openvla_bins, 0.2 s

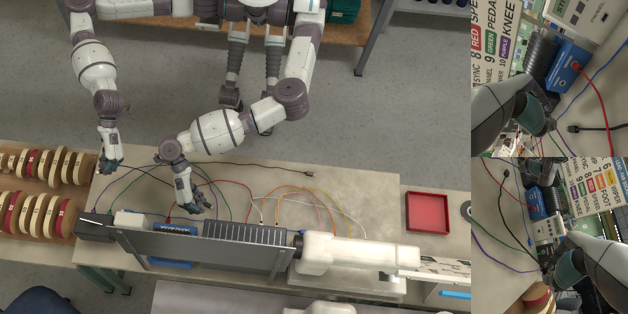R -479 40 1767, -49 64 58, 46 76 -46, 2, tips 20 42 154, 24 74 155, 9 55 83. L -124 174 1764, 56 46 69, 8 -86 51, 8, tips 22 -38 153, 24 -78 155, 9 -54 93. Base. Camera 1757, 1 -42 -91

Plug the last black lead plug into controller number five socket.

128 128 128 128 128 128 0 128 128 128 128 128 128 128 128 128 131 125 140 128 138 149 17 128 128 128 128 128 128 128 128 128 128 128 128
